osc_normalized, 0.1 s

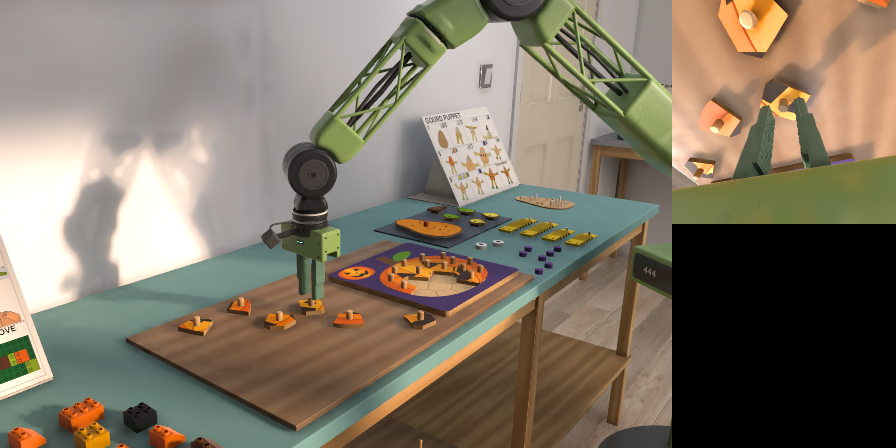R 940 -67 33, -1 0 -100, 49 -87 0, 25. Base. Camera 1195 1026 497, -26 -93 -28, -96 27 0

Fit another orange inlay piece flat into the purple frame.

[-0.002, -0.003, -0.024, 0.000, 0.000, 0.000, 0.52, 0.000, 0.000, 0.000]
